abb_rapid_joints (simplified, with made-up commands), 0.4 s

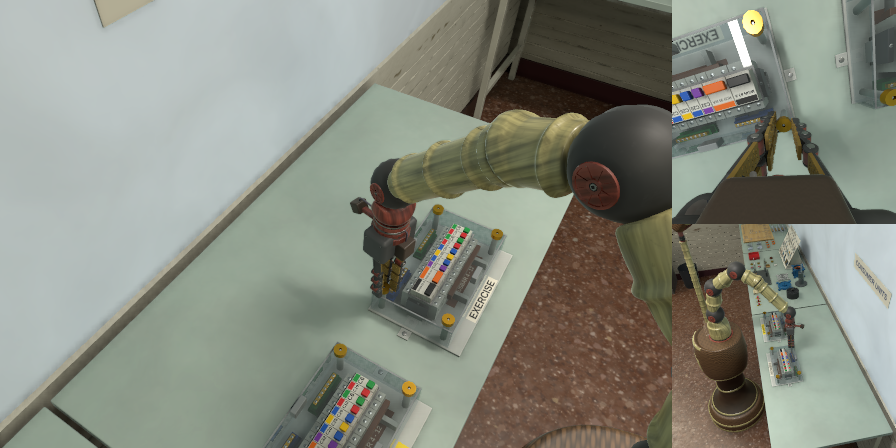R joints 36 10 33 93 0 43 169, 472 -321 85, 1 -1 -100, 43 90 0, 23. Torso joints 244. Base. Camera 349 320 975, 22 -63 -74, -94 -33 0
MoveAbsJ [36.1,10.4,32.9,93.1,-0.1,42.8,169.4], v10, fine, tool0;
g_MoveTo 22.9;
Set_torso [243.6];
Set_base [0.0,0.0,0.0];

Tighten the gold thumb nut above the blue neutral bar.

MoveAbsJ [36.1,10.4,32.9,93.1,-0.1,42.9,169.4], v10, fine, tool0;
g_MoveTo 37.9;
Set_base [0.0,0.2,0.0];
